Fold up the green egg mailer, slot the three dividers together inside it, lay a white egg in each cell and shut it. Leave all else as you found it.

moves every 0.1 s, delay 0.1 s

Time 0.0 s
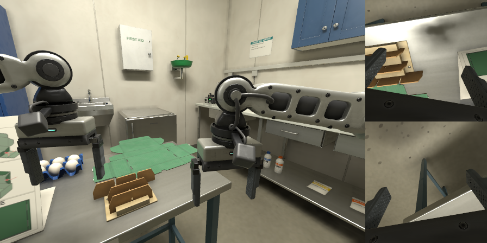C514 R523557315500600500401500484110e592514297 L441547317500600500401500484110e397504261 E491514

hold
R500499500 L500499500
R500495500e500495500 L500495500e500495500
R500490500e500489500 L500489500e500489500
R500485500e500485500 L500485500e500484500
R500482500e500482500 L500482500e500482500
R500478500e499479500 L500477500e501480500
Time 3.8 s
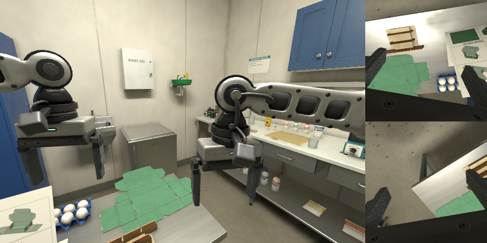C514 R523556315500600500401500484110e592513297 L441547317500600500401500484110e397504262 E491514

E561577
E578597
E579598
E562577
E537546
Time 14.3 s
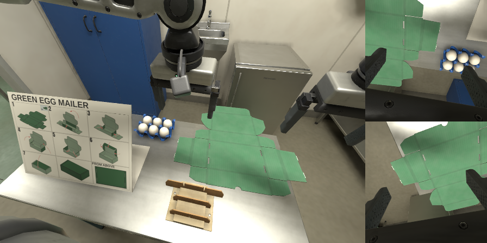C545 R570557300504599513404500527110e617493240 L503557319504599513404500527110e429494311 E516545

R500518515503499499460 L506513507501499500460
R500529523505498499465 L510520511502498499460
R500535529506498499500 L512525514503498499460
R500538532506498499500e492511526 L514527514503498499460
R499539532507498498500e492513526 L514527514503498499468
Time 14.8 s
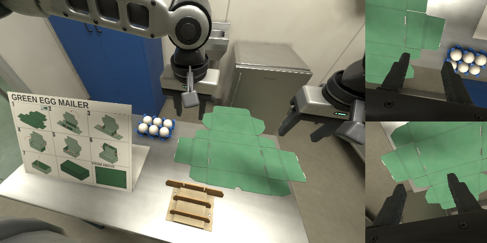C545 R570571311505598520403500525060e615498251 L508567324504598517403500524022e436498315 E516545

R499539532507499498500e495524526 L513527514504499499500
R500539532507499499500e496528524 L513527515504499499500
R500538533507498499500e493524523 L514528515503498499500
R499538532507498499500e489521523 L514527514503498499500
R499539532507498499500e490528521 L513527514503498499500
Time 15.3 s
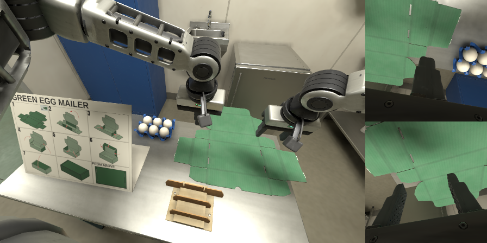C545 R570590327507595531402500522060e612508262 L515581331505597522402500522000e443504318 E516545

R500539533507498498500e492536518 L513527514504498499500
R500538533507498499500e489536518 L514527514504498499500
R500537531507498499500e486530517 L513526514503498499500
R500530525506499499500e486523514 L510521511502499500500
R500522518505499499500 L507515508502499500500
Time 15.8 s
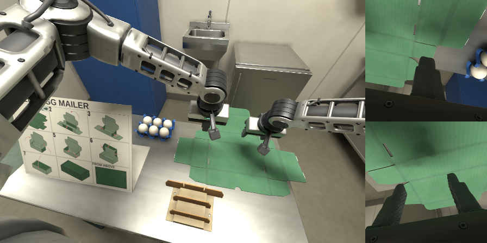C545 R570612344507590542402500518060e605526273 L522596339505596529402500518000e454513320 E516545

R500510510 L504508504
hold
hold
hold
R501508502
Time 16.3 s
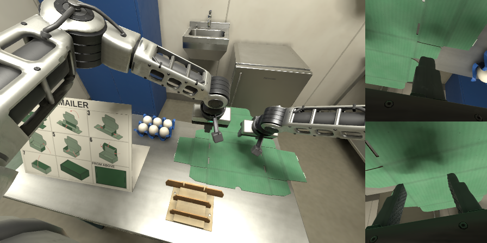C545 R570617349508588546401500517060e602530275 L524600341505595530401500517000e457516321 E516545

R501517504
R501522503
R501521502
R500516501
R500510501
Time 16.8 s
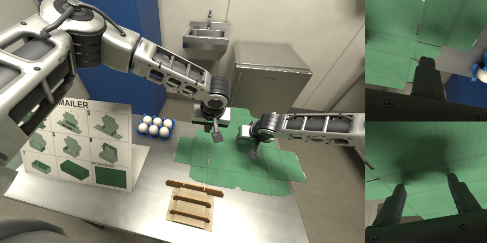C545 R570627350508588546401500517060e599537277 L524600341505595530401500517000e456516320 E516545

R500507501
R502509499 L500501501
R511509497 L501507507502500499500
R522509494e512507490 L503515514503500499500
R531509492e516506486 L506523521505500499500
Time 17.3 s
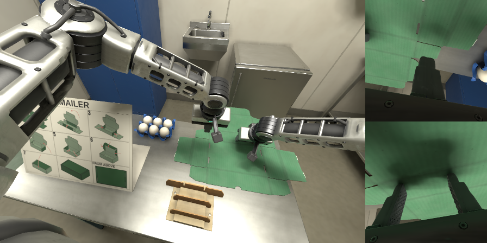C545 R572628351508588547401500517060e602538275 L524602343506594532401500517000e458518321 E516545

R532510491 L507529527507500499500
R532510491 L507532529507500499500e514521499
R531510491 L506530529507500498500
R527509492 L506524524506500499500
R522510493 L504518517505500499500
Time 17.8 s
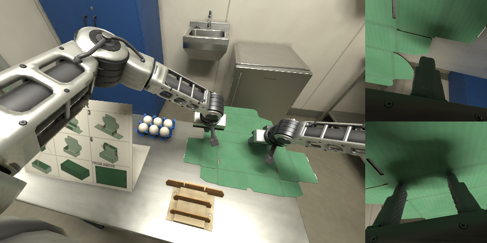C545 R586627348508587548401500516060e609537269 L527617357508590543401500517000e465529321 E516545

R513509495 L503509509e500510499
L501503503e498505500
R505509496
hold
hold
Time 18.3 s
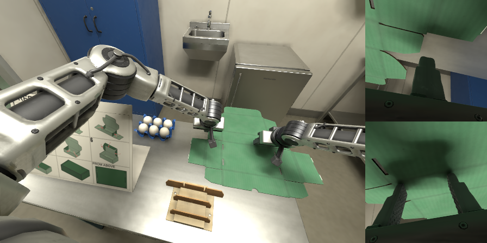C545 R589628347508588548401500516060e610538268 L528621361509588546401501517000e465533320 E516545

hold
L501501501
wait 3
R503509498 L498509504
R502509499 L496517508
R501509500 L497519507e498517498
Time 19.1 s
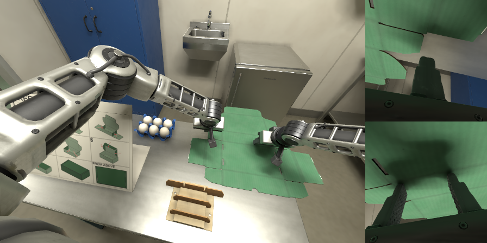C545 R589628347508588548401500516060e610538268 L527623362508588546401501517000e465536320 E516545

R500509501 L501517503e500520498
L506511501
R500509501 L511504500
L509501500500501500500
L505501499
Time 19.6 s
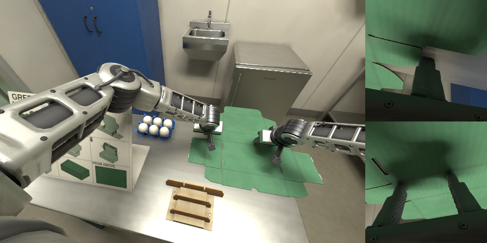C545 R589628348508588547401500517060e609538269 L529628363508588547401500517000e466541319 E516545

L504498499
L504495499
L505492499
L505491499
L506490499
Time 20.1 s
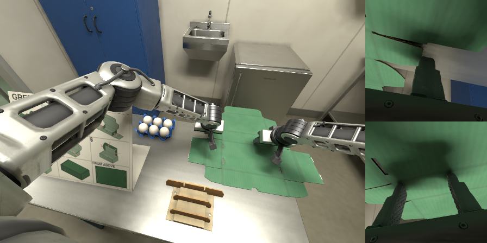C545 R589628348508588547401500517060e609538269 L529626363508588547401500517000e467540319 E516545

L507490498
R499509500 L509489498
L508491498
L500501500
L490513501
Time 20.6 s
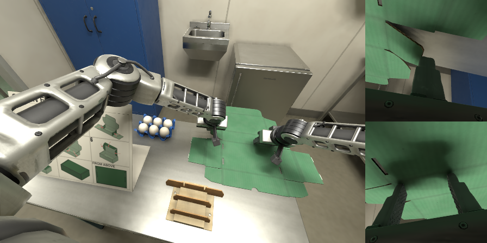C545 R589628348508588547401500517060e609538269 L531620363508588547401500517000e466537320 E516545

L489520502
L493521502
L502514501e505505497
L508504500
L508495500
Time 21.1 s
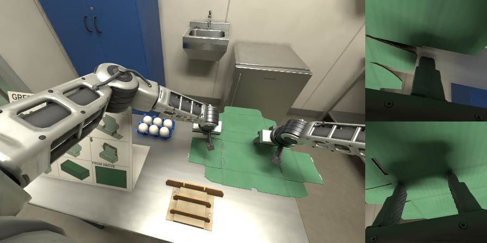C545 R589628348508588547401500517060e609538269 L528628363509588546402501518000e465541319 E516545

L506492500
L507488499
L509486499
L512486498
L515486498
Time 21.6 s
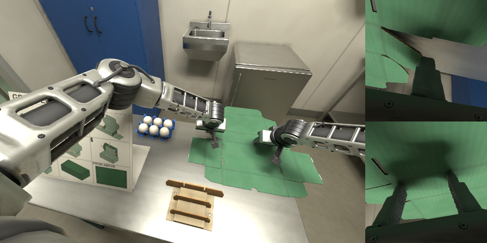C545 R589628348508588547401500517060e609538269 L531622362508588547401500517000e467538320 E516545

L520487497
L524491496
L528498495499500497500
L528504496499500494500e517507494
L526510496499500493500e515509493
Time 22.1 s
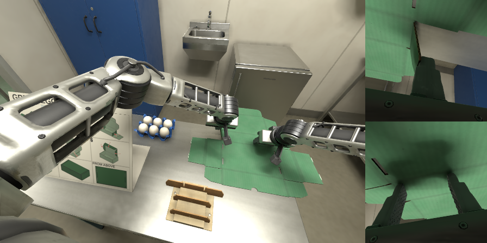C545 R589628348508588547402500517060e609538269 L541617360510588546402502517000e473537318 E516545

L524513497499500493500
L519517498499500494500
R500508500499500500460 L513519499499500496500
R503503503499500500460 L508516499499501498500
R508497506499500500460 L503513500
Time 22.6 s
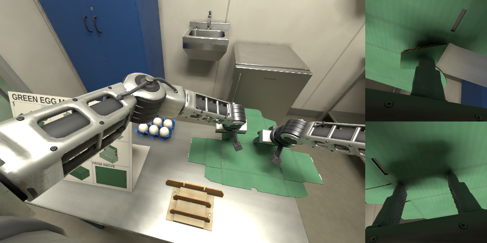C545 R589628348508588547401500517037e609538269 L553624358520587545402514517000e481545313 E516545

R520490507500500500478 L501510501500500499500
R531485506e508489492 L501508500
R542491499 L500508500
R551498494
R552504492 L500508500499500501500
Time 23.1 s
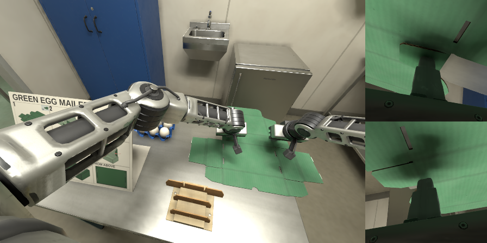C545 R605623349508588547402500517000e614536264 L554627359521587545403515517000e482547312 E516545

R546506493
R529514496
R511520499
R499516501e495507505
R495506502e497499504
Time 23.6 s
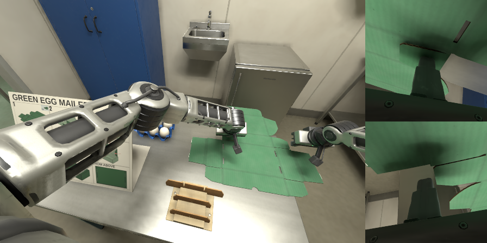C545 R621629346508588547402500517000e615541261 L554627359521587545403514517000e482547312 E516545

R496501502e498496504
Re499498502
hold
hold
hold
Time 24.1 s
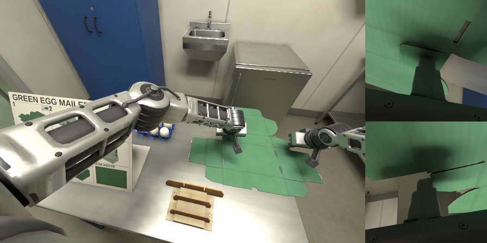C545 R620630347508588547402500517000e614540262 L554627359521587545403514517000e482547312 E516545

hold
R500502502
R500503502
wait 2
R497502502
R494501502
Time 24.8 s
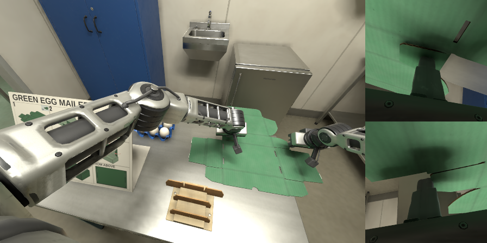C545 R620630347508588547402500517000e614541262 L554627359521587545403514517000e482547312 E516545

R494497502
R493493502
R492489502
R490488503
R488486503
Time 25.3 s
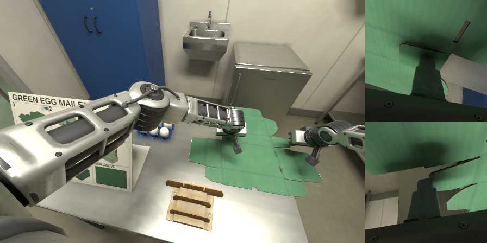C545 R619627347510588547402501518000e615538262 L553627359520587545403514517000e482547312 E516545

R485485504
R480486505
R475489506
R469495507500499504500
R466503507500499505500
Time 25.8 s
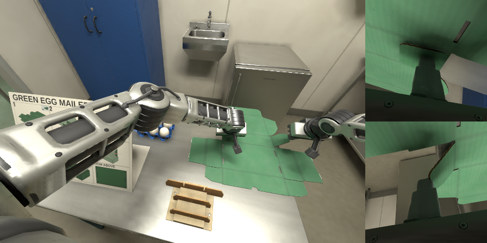C545 R610617349509588547402500517000e615533263 L554627359521587545403514517000e482547312 E516545

R471508506501500507500e494504508
R473513505501500508500e493508509
R479518504501500507500e493511508
R486521504501500506500 L500507499
R493518502 L500504499
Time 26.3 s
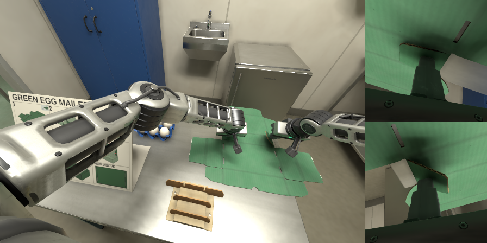C545 R597622351499588548402489517000e612535266 L554627359521587545403514517000e482547312 E516545

R497513501 L500499499499500501500
R499509501 L500492499
R499510499 L500485500500500502500
R499510499 L499481502
L500481501500500503500e498484503
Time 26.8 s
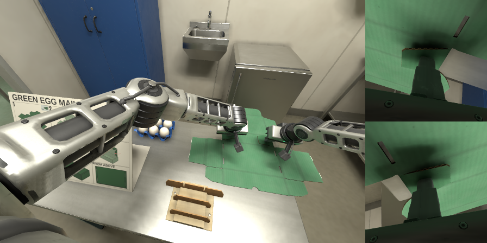C545 R595627352496587549403486517000e611539267 L554623358519587544402513517000e481545313 E516545

L499480502501500504500e501484503
L499480500501500504500e502485503
L497481498500500503500e499485504
L496484495500500503500
L495489489500500503500
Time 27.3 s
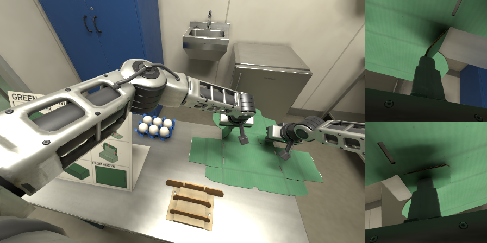C545 R595627352496587549403486517000e611539267 L552612358514588546402507518000e481536315 E516545

R499509499 L494494483
R499502499 L492498479
R500493499498500498500 L490501477
R501476499499500496500 L489503476499500501500e493491503
R501462499499500495500 L488503477
